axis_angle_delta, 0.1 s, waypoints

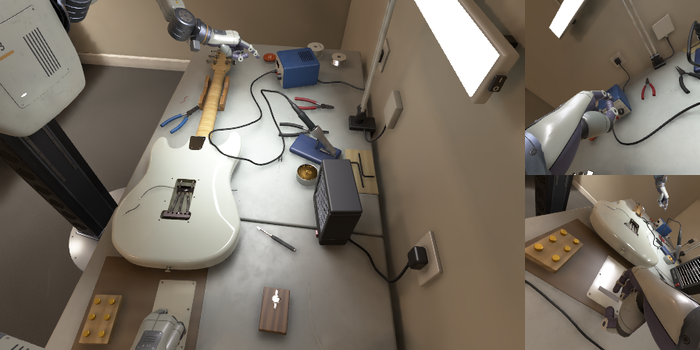R 565 -373 27, 0 1 -100, -26 97 1, 17, tips 17 24 107, 17 67 108, 6 43 74, -10 40 66, -22 39 60. L 430 464 138, 32 20 -93, -79 -48 -37, 0, tips 33 -78 94, 29 -110 121, 5 -40 64, -10 -37 59, -22 -37 54. Base. Camera 791 -405 716, -19 58 -79, 95 31 0

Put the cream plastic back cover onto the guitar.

right position: 0.0 0.0 -0.2; gripper: 1.4; thumb: 0.0 0.1 0.0; index: 0.0 -0.1 0.0; middle: 0.0 0.0 0.1; ring: 0.0 0.0 0.0; little: 0.0 0.0 0.1
left position: 0.1 0.0 0.0; rotation: -0.90 -0.45 0.02 0.3; thumb: 0.0 0.0 0.0; index: 0.0 0.0 0.0; middle: 0.0 0.0 0.0; ring: 0.0 0.0 0.0; little: 0.0 0.0 0.0
base: 0.0 0.0 0.0
